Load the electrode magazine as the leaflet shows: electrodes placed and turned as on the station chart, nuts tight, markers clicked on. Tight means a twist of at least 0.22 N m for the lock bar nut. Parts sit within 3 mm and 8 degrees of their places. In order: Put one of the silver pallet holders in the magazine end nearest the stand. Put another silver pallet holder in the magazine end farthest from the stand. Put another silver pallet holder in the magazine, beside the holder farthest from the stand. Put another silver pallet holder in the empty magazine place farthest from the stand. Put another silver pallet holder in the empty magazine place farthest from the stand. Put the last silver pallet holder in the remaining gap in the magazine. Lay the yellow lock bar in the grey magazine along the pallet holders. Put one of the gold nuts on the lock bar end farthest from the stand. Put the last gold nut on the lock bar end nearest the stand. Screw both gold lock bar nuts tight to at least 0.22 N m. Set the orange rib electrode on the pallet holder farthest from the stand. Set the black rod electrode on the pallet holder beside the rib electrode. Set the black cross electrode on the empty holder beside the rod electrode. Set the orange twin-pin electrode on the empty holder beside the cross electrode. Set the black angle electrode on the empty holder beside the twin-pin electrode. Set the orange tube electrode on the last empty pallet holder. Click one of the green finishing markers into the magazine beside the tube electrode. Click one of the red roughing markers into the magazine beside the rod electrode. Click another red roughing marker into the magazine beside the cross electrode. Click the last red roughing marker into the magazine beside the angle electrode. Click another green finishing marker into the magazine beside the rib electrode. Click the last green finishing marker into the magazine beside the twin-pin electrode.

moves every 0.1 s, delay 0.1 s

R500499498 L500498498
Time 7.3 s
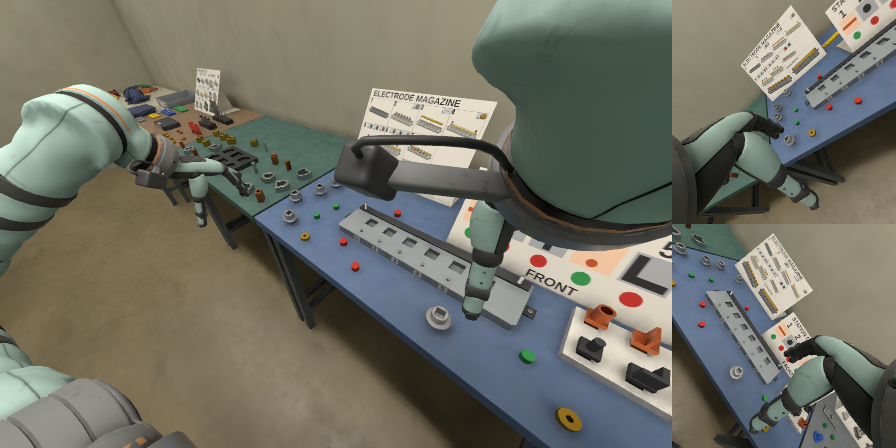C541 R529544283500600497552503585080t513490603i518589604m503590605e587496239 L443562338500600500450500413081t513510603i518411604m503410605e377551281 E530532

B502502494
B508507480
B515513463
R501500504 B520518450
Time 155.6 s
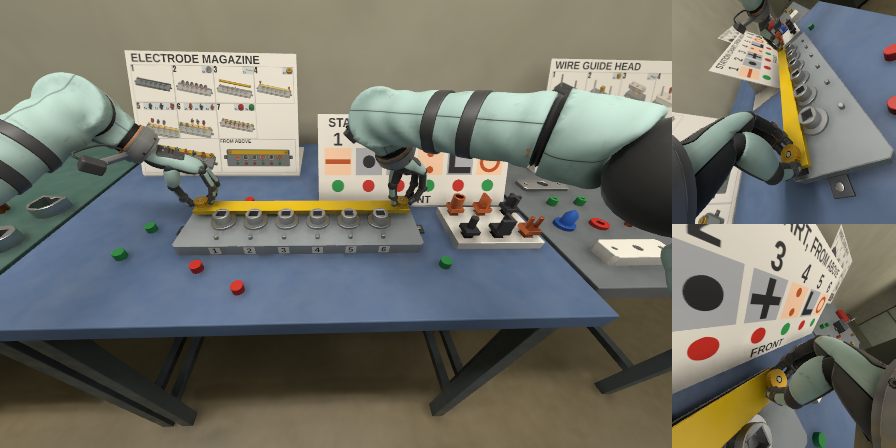C541 R537571352500600500595500531021t512522604i518556605m504555605e562519286 L434571348501600500405501469020t513477604i519443605m503444604e402542273 E497518

R500498498500508500500t501503499i500497499m500499499 L501498497500508501500t500496499i500503499m500501500
R500498498500494499500t500499500i500501500m499500500 L501498497500494501500t500500499i500499500m500499500
R500498498500475499500t500499500m500501500 L500499498500475501500t500501500i500498500m500499500
R499498498499460500500t500498500i500501500m500502500 L500499498500459501500t501501500i500498500m500498500
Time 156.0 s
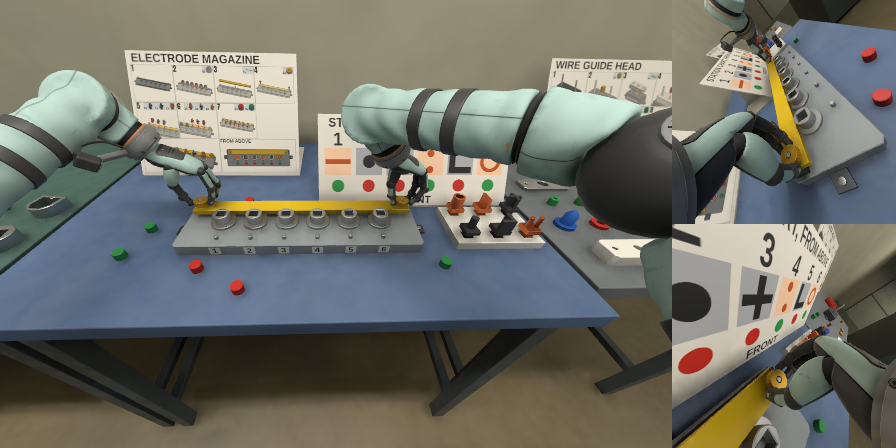C541 R537571352500600500592500539024t512521604i518558606m503557605e565519286 L434571348500600500408500461024t512478604i519441606m503443605e400542271 E497518

R500498498499454501500t500497500i500502500m500502500 L501498498500453500500t501502500i500498500m500498500
R501498499500453501500t500496500i500504500m500504500e544511494 L501498498501452499500t500504500i500497500m500497500
R501499499500453501500t501497500i500504500m500504500 L501498499501453499500t500503500m500497500
R501499499500453500500i500502500 L501498499501453500500m500498500
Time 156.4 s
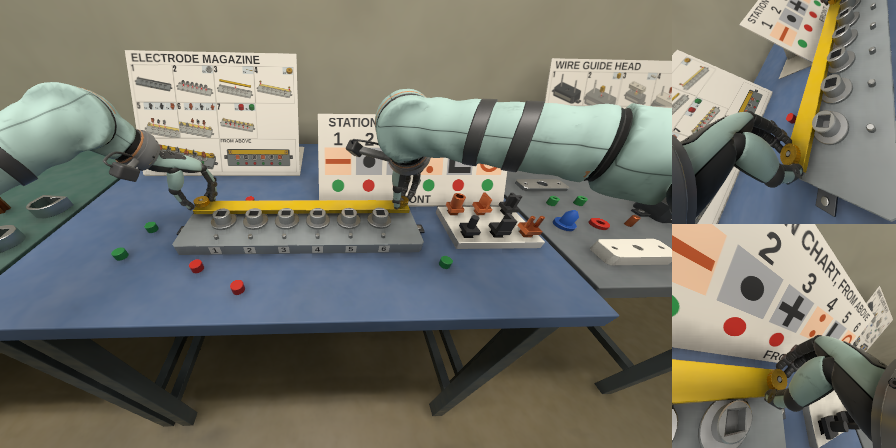C541 R536571352500600499544500590031t512518604i518562606m503561605e585522283 L434571348500600499456499410030t512481604i519438606m503439605e391537263 E497518

R502498499500454501500 L501498499501453500500t500502501
R502499499500454501500i499499500 L502498499501453500500i499500500
R501499499500453501500 L502498499500453500500
R501499499499453501500 L501498499500453500500
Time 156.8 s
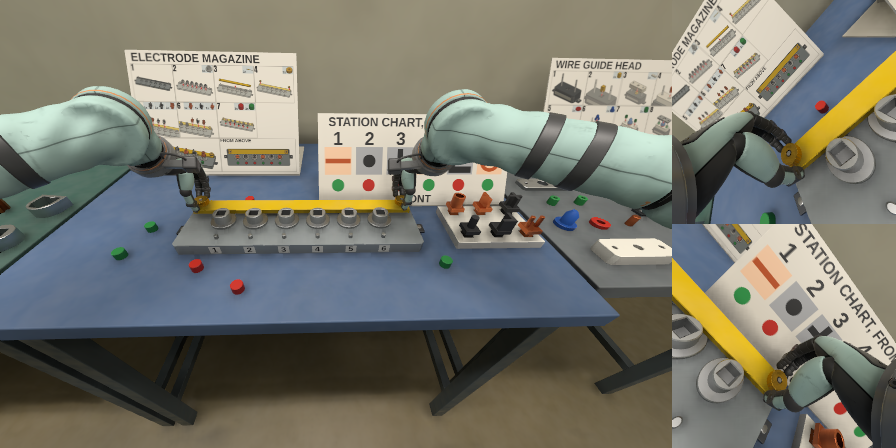C541 R536570352501600500474500597033t512517604i518562606m503562605e598531279 L434571348501600499526499403033t512483605i518437606m503438605e395531265 E497518

R501499500499453501500 L501498499500453501500e533485521
R501500500500454501500 L500498499500453501500
R500500499500453501500 L500498498500453501500
R500499499499454501500 L501499498500454501500
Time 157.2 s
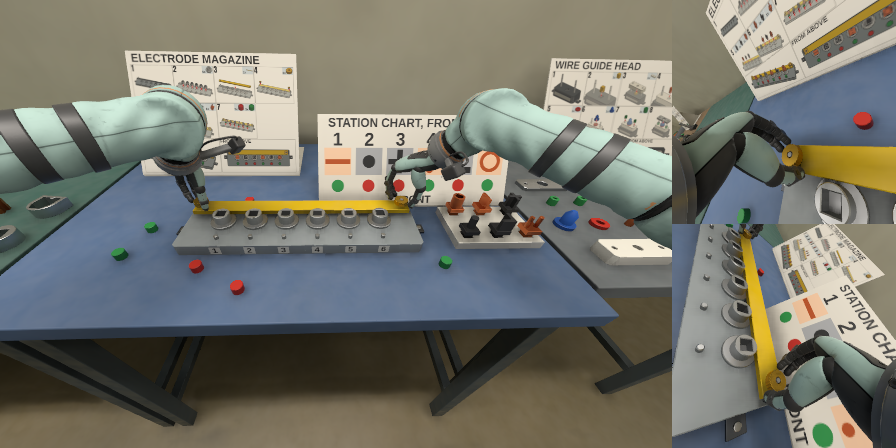C541 R537571352501600500423501563033t512517604i517562606m503562605e599537279 L434571348501600500578499437033t512483605i518437606m503438605e404526271 E497518

R499499499500461501500 L501498499500462501500
R499499498500470500500t500502500i500496500m501498500 L501497498499470501500t500496500i500504500m500503500
R499498497500480500500t500505500i500494500m501495500 L500497497499480501500t500494500i500507500m500505500
R499498497500488500500i500493499 L500498498500488501500t500494500
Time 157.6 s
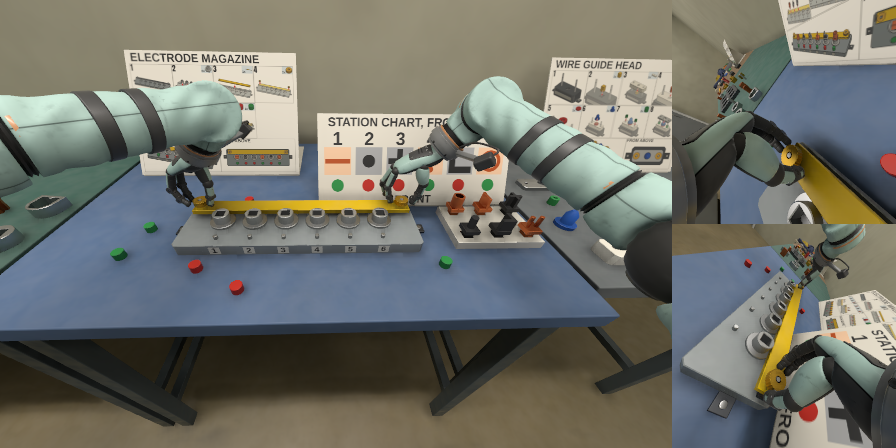C541 R537571352499600500401499512028t512519604i517559606m504560605e587542285 L434571348500600500599500488027t512480605i518441606m503441605e422522278 E497518

R500498498500494499500t500504500m500495500 Lt500498500i500505500m500505500
Rt501500500i500498500m499500500 L500499498500499500500t501495499i500504499m501500500
Rt501506499i500495499m500499500 Lt502489497i500508498m501501499
Rt501512497i500491498m500498499 Lt502484495i499510496m500502498
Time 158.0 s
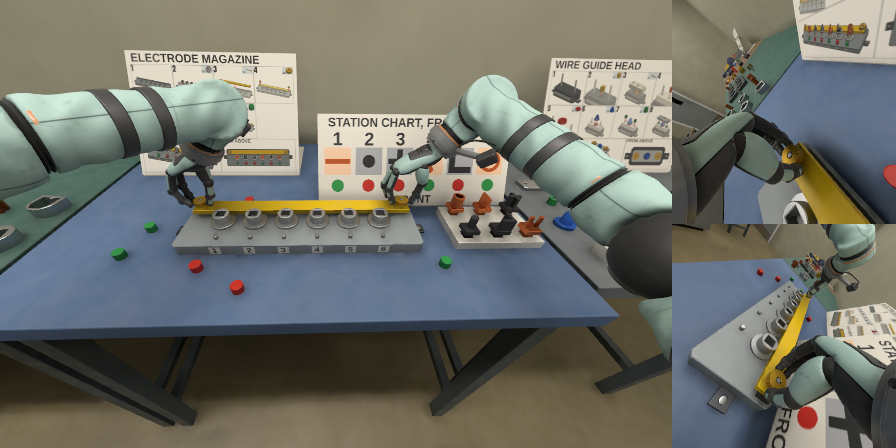C541 R537571352500600500400500506024t513520604i518556606m503557605e585542286 L434571348500600500600500493022t512479605i518443606m504444605e424522279 E497518

R500498499500503500500t501516496i500489497m500496499 L500498498500502500500t502485496
R500498499500512500500t501513497i500491497m500498499 L499498499500511500500i499511497m500503499
R500498498500523500500t500513497i499490497m500497499e519497492 L499498499500523500500t501487497
R499498498500535500500t501512497m500498499 L499498498500535499500t501487497i500510498m500502500
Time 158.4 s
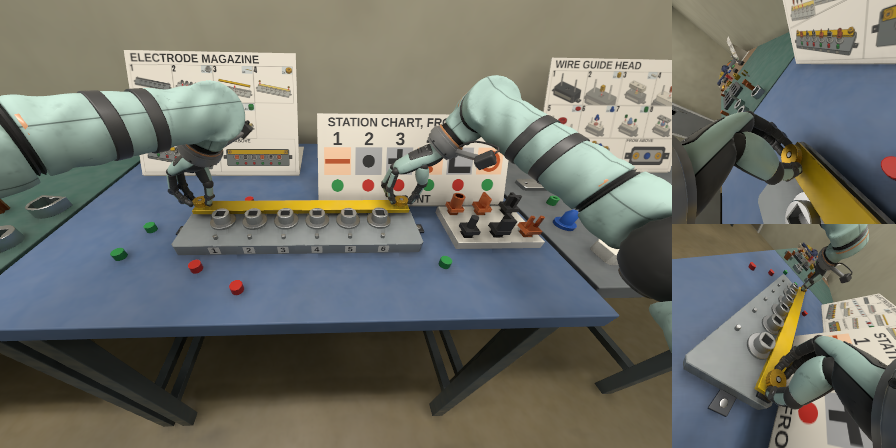C541 R537571352500600499402500519021t513522604i519556605m503556604e587542285 L434571348500600500598500481021t512478604i517443605m503445604e422522278 E497518

R499498499500544500500 L499499498500543499500t501488497
R500498499501547500500m500498500 L500499498500547499500
R500498499501547500500t503511497i499491498 L500499499500548499500
R500498499500546500500 L500499499500547499500t500489497
